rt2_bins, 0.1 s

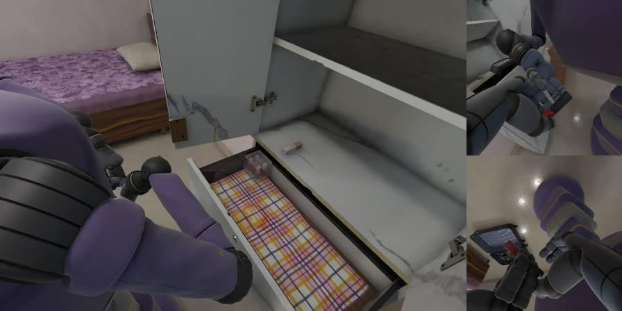R 286 -49 114, 6 99 -13, -39 -9 -92, 43, tips 17 11 106, 26 69 107, 7 69 107. L 321 -31 100, -26 -12 -96, 15 98 -16, 10, tips 16 -24 106, 26 -50 107, 7 -50 107. Camera -24 -461 639, 72 13 -68, 23 -97 5

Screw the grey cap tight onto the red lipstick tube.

0 128 128 128 128 128 128 127 128 129 128 128 128 128 128 128 128 128 128 128 128 128 128 255 128 128 128 128 128 128 128 128 128
